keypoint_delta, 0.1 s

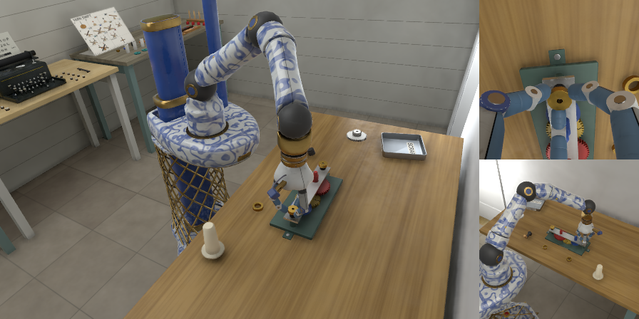R 86 592 624, 0 100 0, -39 0 92, 22, tips 0 -19 145, 17 10 145, -17 9 145. Base. Camera 1504, -5 57 82, 100 8 0

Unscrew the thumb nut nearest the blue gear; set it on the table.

R500499500505500522495500478t500506497i492495496m509496496 B500500500
